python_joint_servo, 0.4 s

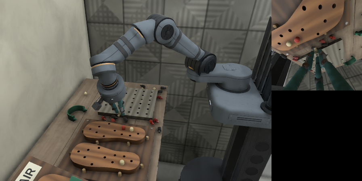R joints -6 -34 45 75 -44 95 94, 539 185 62, -7 -40 -91, 97 19 -16, 19. Torso joints 695. Camera 339 926 648, 15 -83 -54, -98 -17 0
arm.servo_j([-0.106, -0.591, 0.779, 1.311, -0.772, 1.656, 1.636])
arm.gripper.move(0.019)
torso.move(0.695)

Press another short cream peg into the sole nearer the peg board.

arm.servo_j([-0.246, -0.492, 0.950, 1.142, -0.883, 1.787, 1.481])
arm.gripper.move(0.017)
